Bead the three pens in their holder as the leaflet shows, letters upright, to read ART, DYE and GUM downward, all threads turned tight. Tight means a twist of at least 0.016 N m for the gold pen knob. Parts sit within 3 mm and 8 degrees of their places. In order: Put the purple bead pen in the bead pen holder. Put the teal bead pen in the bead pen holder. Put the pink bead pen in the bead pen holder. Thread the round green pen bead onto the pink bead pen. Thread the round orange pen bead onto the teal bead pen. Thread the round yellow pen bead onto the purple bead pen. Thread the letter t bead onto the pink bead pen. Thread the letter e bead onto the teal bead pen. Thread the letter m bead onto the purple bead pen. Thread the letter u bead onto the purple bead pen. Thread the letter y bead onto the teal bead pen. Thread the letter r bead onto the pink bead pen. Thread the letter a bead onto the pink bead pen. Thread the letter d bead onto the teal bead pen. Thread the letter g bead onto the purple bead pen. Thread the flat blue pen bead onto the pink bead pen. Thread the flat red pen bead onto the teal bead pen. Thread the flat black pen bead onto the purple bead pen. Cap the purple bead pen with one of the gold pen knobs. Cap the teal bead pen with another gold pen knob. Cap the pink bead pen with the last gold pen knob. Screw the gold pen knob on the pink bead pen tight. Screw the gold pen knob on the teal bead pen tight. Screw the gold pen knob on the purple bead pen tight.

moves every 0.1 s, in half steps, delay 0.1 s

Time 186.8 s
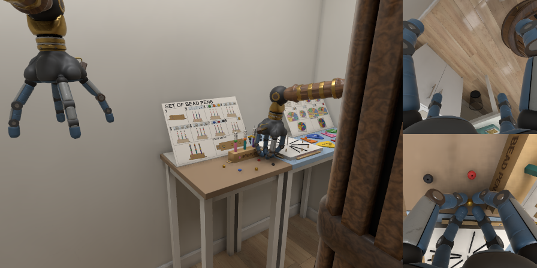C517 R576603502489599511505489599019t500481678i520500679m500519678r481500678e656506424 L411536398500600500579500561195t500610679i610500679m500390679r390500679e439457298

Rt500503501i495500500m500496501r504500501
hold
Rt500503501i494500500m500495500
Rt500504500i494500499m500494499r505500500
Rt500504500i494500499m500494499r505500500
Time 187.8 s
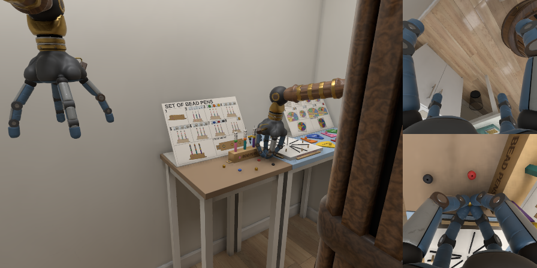C517 R576604502489599511505489599008t500486678i514500679m500514679r486500678e656506424 L411536398500600500579500561195t500610679i610500679m500390679r390500679e439457298

R506500490t500502499i495500498m500495498r504500498
R510500481t500503499i492500497m500493497r506500497
R512498474t500503498i492500496m500492496r507500496
R514498472
R514500472m501493496
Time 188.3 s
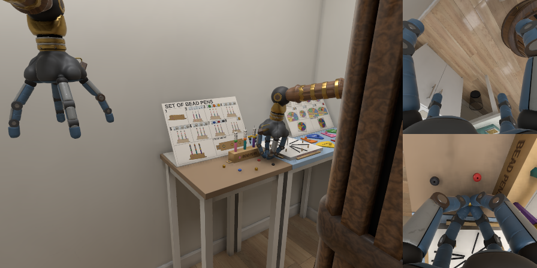C517 R578603499489599512505489599007t500487678i513500679m499513679r487500678e659505423 L411536398500600500579500561195t500610679i610500679m500390679r390500679e439457298

R512500472t500504498
R512500474
R512498474
R514498474
R517500475e528488505
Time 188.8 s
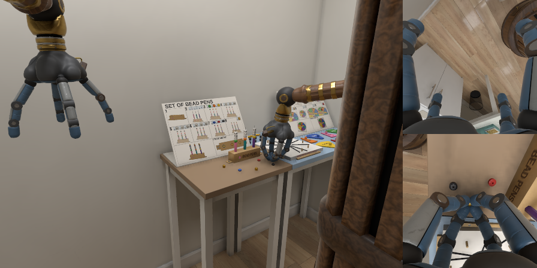C517 R580603492489599512505488599006t500487678i513500679m500513678r487500678e666504421 L411536398500600500579500561195t500610679i610500679m500390679r390500679e439457298

R519500475e535482518
R523500476e535482516
R523500478e535480518
R522500480t500503499i495499498m501496498r505500498e535478524
R516500488t500501499i498500499m500498499r502500499e521486519
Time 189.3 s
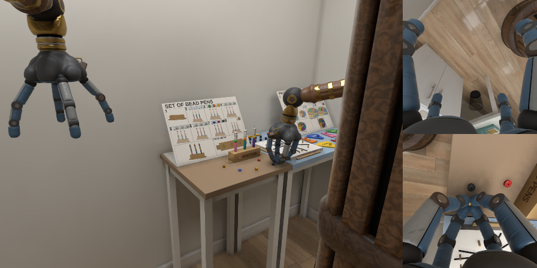C517 R585604486489599512505488599006t500487678i513500679m500513678r487500678e676499424 L411536398500600500579500561195t500610679i610500679m500390679r390500679e439456298

Rt500499500i501500500m500501500r499500500e506496509
Rt500498500m500501500r499500500
Rt500498500i502500500m500502500r498500500
Rt500497500i502500500m500502500r497500500
Rt500496500i504500500m500504500r496500500
